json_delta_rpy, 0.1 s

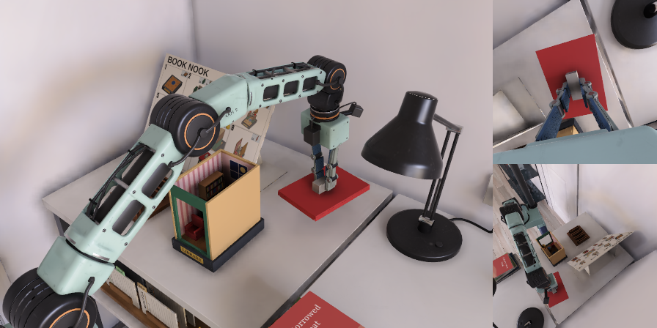R 700 73 104, 8 0 -100, 2 -100 0, 23. Base. Camera -19 -599 817, 48 67 -57, 80 -60 -3

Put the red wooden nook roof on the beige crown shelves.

{"arm": {"position": {"x": -9.8, "y": -6.9, "z": 19.9}, "rotation": {"roll": -0.2, "pitch": -0.1, "yaw": 1.2}, "grip": 0.00}}
